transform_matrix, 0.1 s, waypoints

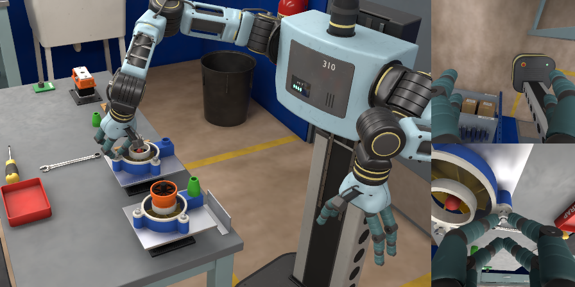R 530 -299 967, 3 -40 -91, 100 6 1, 7, tips 18 -11 131, 19 12 132, -19 6 130, -19 -6 130. L 372 334 1045, 0 0 -100, 0 -100 0, 112, tips 19 66 131, 19 -66 131, -19 -66 131, -19 66 131. Base. Camera 1029 686 1682, -55 -64 -54, -77 64 3
right matrix: -0.056 0.998 0.033 0.530 0.912 0.065 -0.405 -0.299 -0.406 0.008 -0.914 0.967; gripper: 0.007; thumb: 0.018 -0.011 0.131; index: 0.019 0.012 0.132; middle: -0.019 0.006 0.130; ring: -0.019 -0.006 0.130
left matrix: 1.000 0.001 -0.002 0.372 0.001 -1.000 -0.001 0.334 -0.002 0.001 -1.000 1.045; gripper: 0.112; thumb: 0.019 0.066 0.131; index: 0.019 -0.066 0.131; middle: -0.019 -0.066 0.131; ring: -0.019 0.066 0.131
base: 0.000 0.000 0.000

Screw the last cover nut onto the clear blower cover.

right matrix: 0.641 0.714 -0.281 0.518 0.646 -0.700 -0.304 -0.294 -0.414 0.013 -0.910 0.968; gripper: 0.000; thumb: 0.018 -0.001 0.126; index: 0.019 -0.006 0.124; middle: -0.019 -0.007 0.124; ring: -0.019 0.007 0.123
left matrix: 1.000 0.001 -0.002 0.372 0.001 -1.000 -0.001 0.333 -0.002 0.001 -1.000 1.046
base: 0.001 0.000 0.000
